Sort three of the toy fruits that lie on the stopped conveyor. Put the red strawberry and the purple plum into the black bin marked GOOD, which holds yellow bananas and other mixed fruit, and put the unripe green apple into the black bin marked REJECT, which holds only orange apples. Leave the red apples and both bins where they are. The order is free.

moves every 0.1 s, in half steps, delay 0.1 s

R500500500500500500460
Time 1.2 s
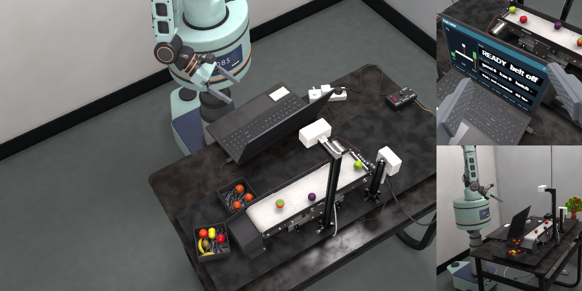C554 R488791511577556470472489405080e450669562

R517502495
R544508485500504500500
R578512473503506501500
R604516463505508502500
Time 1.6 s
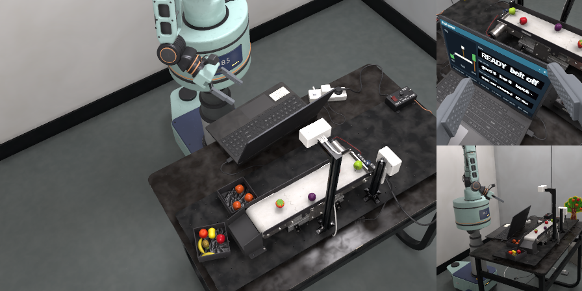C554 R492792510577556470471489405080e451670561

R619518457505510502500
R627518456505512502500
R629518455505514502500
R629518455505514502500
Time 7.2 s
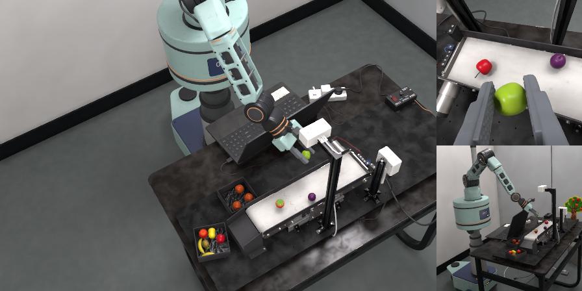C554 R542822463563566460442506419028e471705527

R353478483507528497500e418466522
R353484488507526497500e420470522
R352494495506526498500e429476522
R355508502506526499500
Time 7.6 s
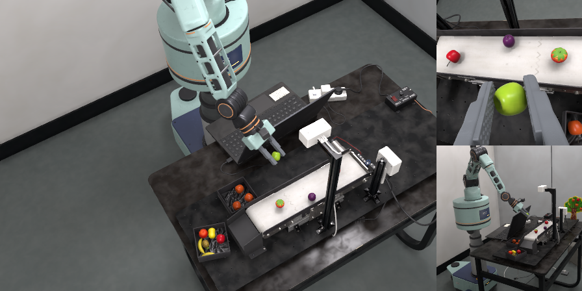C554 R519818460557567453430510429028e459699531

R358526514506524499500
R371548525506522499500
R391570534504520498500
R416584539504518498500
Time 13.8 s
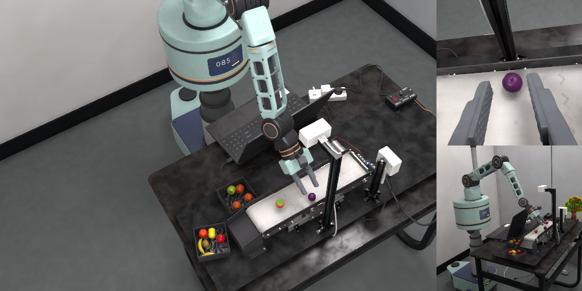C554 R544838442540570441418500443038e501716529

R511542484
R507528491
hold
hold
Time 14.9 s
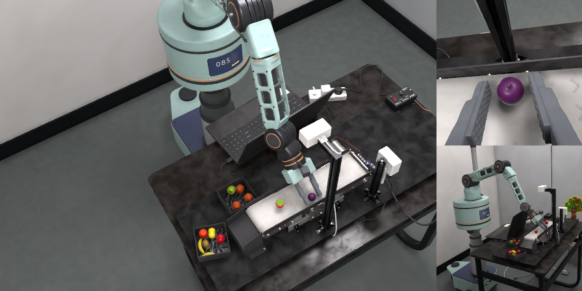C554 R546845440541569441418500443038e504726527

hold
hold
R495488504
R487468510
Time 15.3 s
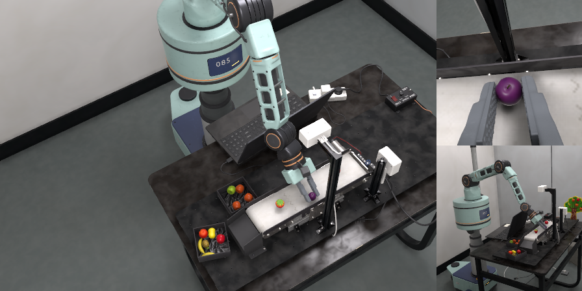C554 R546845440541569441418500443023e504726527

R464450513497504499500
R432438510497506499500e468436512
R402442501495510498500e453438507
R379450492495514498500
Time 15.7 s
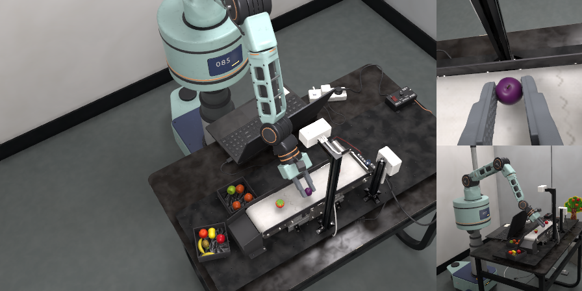C554 R541839441540569439417499444023e502719529

R365464487494516496500
R359476483494518496500
R357490482492518497500
R357500477492518497500
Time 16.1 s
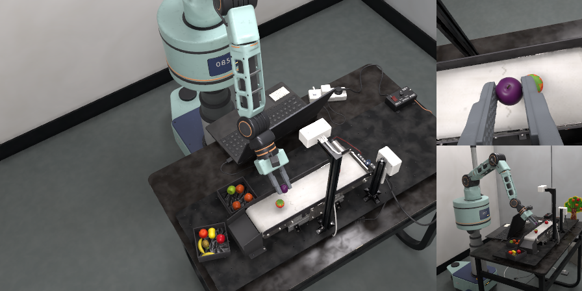C554 R521832440536566434413499451023e493712528

R357512477492518497500
R359522476493520499500
R363530477495518498500
R367536475495516498500
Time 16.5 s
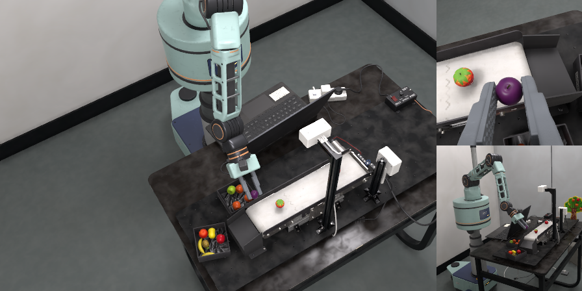C554 R498833436530563428408499460023e484713525

R380538476495514498500
R400536476495512498500
R428528481
R460516489
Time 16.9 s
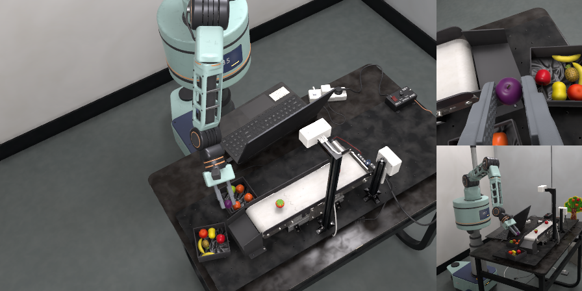C554 R478839432525560424405499468023e476720521

hold
hold
hold
R488498472500504500500
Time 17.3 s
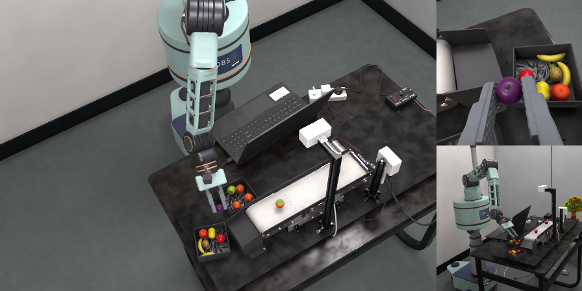C554 R473841430524560423405499470023e473722520

R478494444497508499500
R466482412495512498500
R460478398494516496500
R461502406492518497500
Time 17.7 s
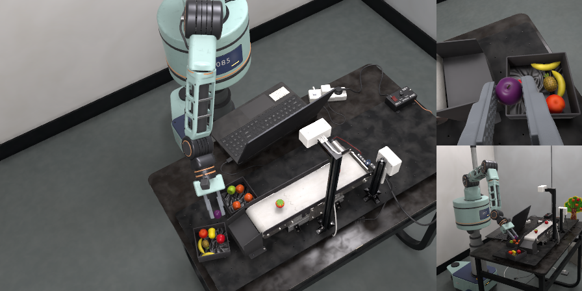C554 R471841423521559422404499473023e471725519

R469538428495516498500
R481572456496512500500
R490586478
R497586493
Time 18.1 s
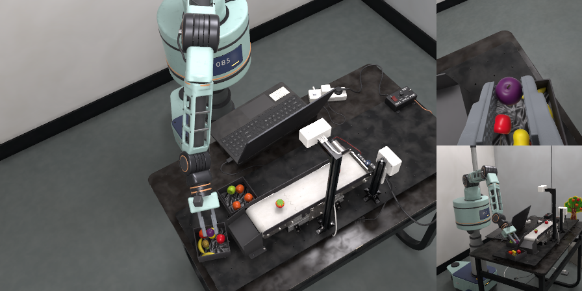C554 R465844410515556419402500481023e469736516

R499578498
R500564500
R501550502
R499532503
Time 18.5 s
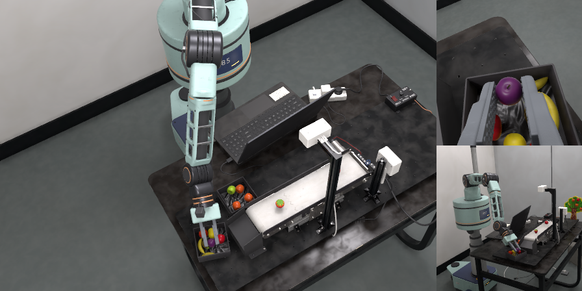C554 R465857409514556418402499483023e469748514

hold
hold
hold
hold
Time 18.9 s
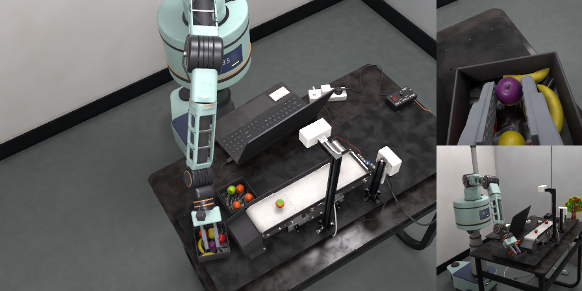C554 R465861409514556418402499483023e469752514

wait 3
R500498500500500500514
R500498500500500500508
hold
hold
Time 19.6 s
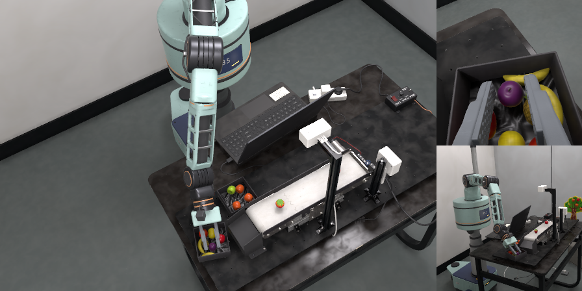C554 R465861409514556418402499483037e469752514

R500486500
R500464500
R515440509500492500500
R539422524503482501500
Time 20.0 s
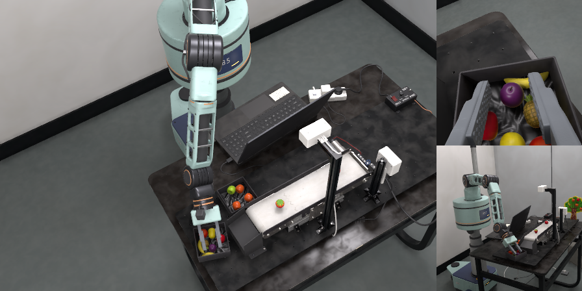C554 R465858409514555418402499483037e469751514

R564418537505470502500
R582424549506460504500
R592436556506454504500
R595444557506452504500
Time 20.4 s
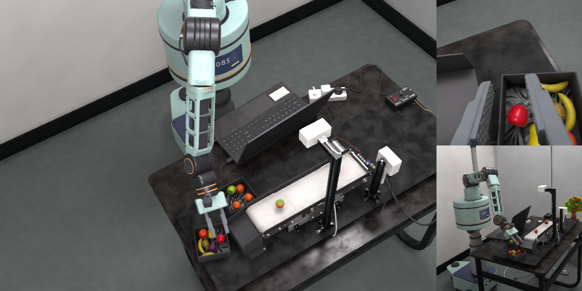C554 R475846415526558422406498467031e469736516

R595450559508452503500
R594454560508452503500
R594458560508452503500
R594460561508452503500
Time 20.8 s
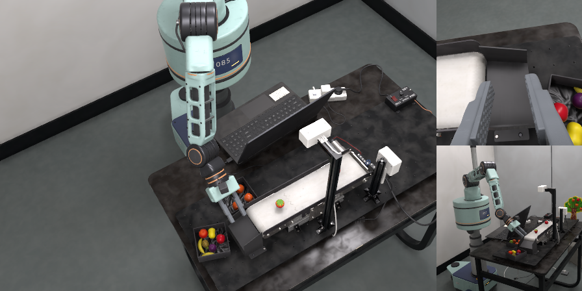C554 R490838424543561434417498444031e468725518

R599460562506452504500
R605462566506452504500
R601470561506456504500
R592484552505464502500
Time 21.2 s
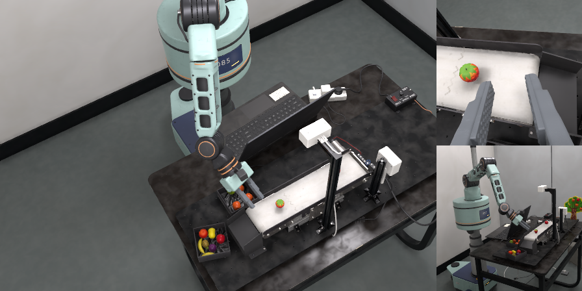C554 R505832434557564449434498425031e470718521

R570494535505476502500
R542500521503486501500
R519498509
hold
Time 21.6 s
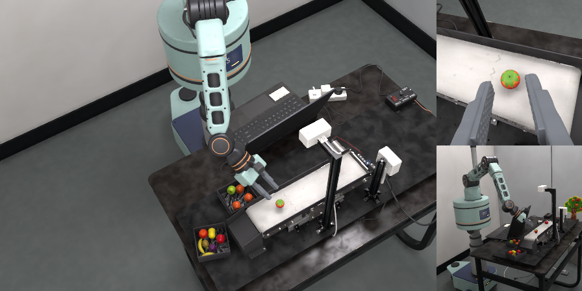C554 R516831439563566458445499416031e475716522

hold
hold
R510522493500500500509
R519544488
R528562484
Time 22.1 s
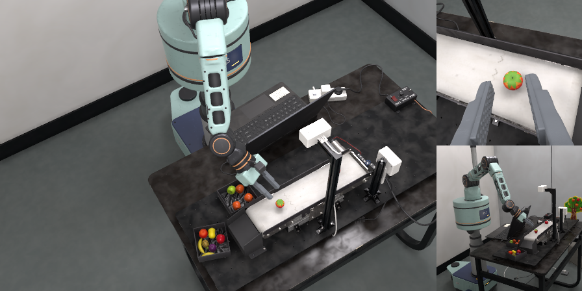C554 R517831439563566459446499416031e475717522

R527562482
R521554484
R517544488
R512528493
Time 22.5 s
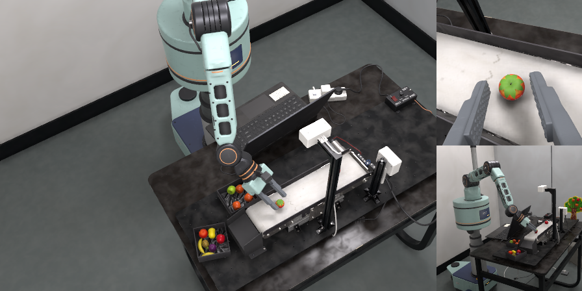C554 R521841436563566459446500416040e477726519

R507514497
hold
hold
hold
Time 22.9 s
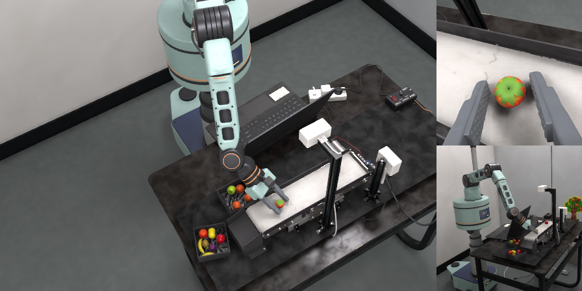C554 R522844435563566459446500416040e478730518

R498498501500500500460
hold
hold
hold
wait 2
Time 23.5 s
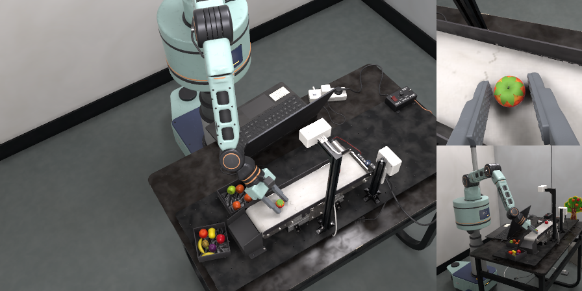C554 R522844435563566459446500416027e478730518

R498496501
R491482504500502500500
R476466506499506498500
R448460496497516499500
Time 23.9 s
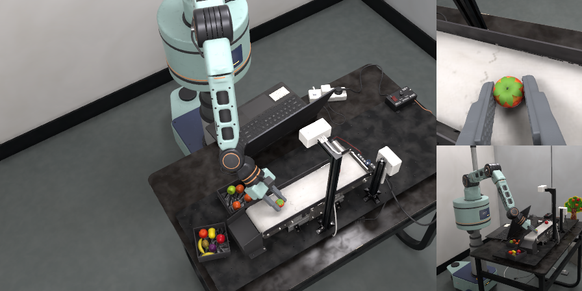C554 R522844436563566459445500416025e478730518

R420466482497526497500e470464506
R403480468496536495500
R398494461496542495500
R399502459494546496500
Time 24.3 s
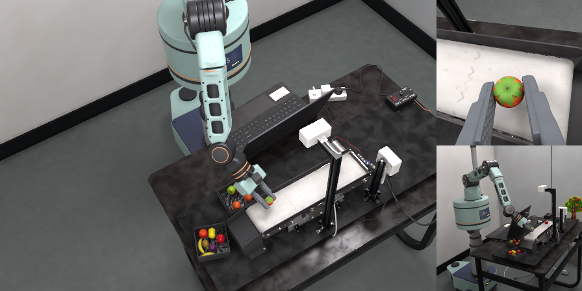C554 R512838434559564450436499423025e473724519

R401506458494546496500
R404510459494546496500
R404512459494546496500
R405514458494546496500
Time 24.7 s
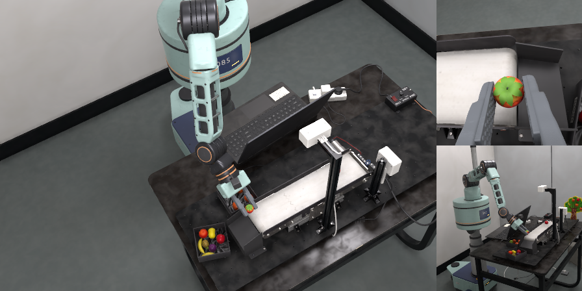C554 R496839427546561436419499442025e469724519

R405516458493546499500
R403522457493546499500
R404526459495544498500
R413532466495536498500
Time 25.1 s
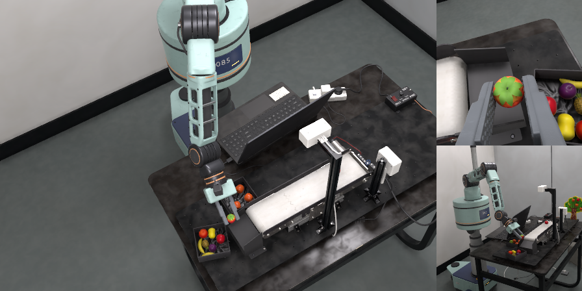C554 R481842420529558424407499464025e470728518

R429534472495530498500
R455526482
R478514490497510499500
R492504497
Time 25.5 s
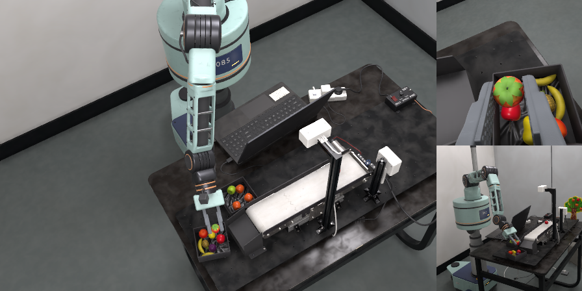C554 R469847415516556419402500481025e470735516

hold
hold
R501504522
R500512539
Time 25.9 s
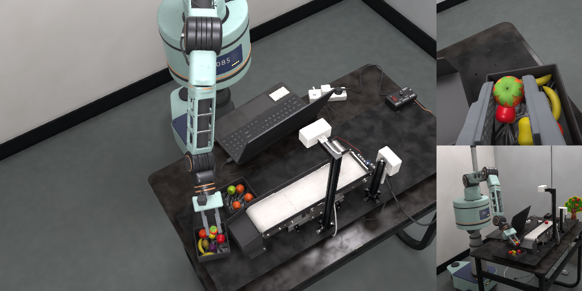C554 R468848415515555418402500482025e470736516

R500532539
R500550524
R500558509
R501552502
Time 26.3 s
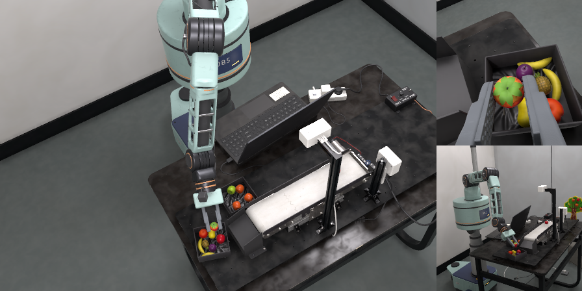C554 R468853420515555418402500482025e471737516

R500532500
hold
hold
hold
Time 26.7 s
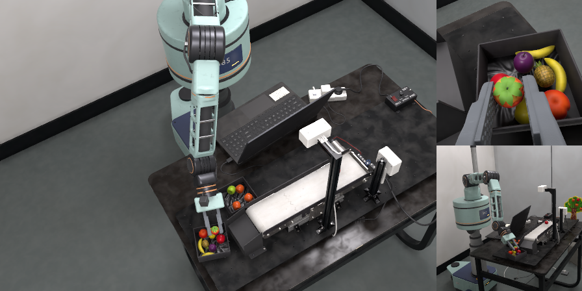C554 R468859420515555418402500482025e472743515

hold
R501500502500500500515
R501500502500500500507
hold
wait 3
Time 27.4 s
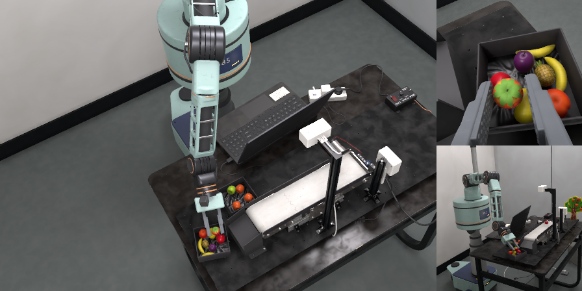C554 R468859420515555418402500482033e472743515

R500488500
R498470501
R498446505
R497428514
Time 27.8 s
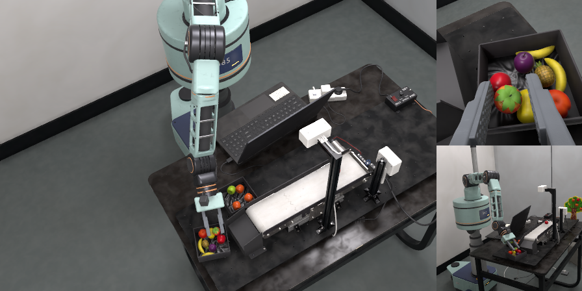C554 R468858420515556418402500482033e472742515

R497434519
R497454514
hold
hold
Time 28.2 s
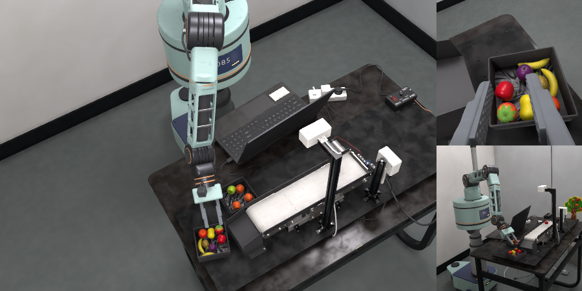C554 R467848422515555418402500482033e472732517

hold
hold
hold
R495474509500500500540
R488448518500500500540
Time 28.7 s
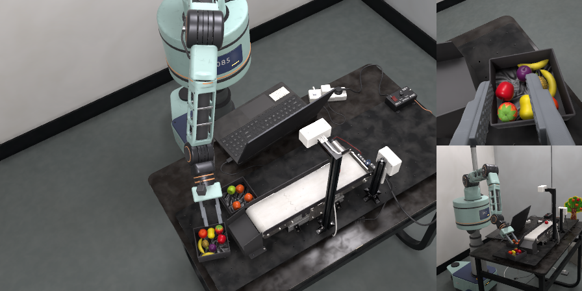C554 R467847422515555418402500482033e472731517

R478422534500500500540
R470414546500500500540
R465416550500500500540
R468422551500500500534
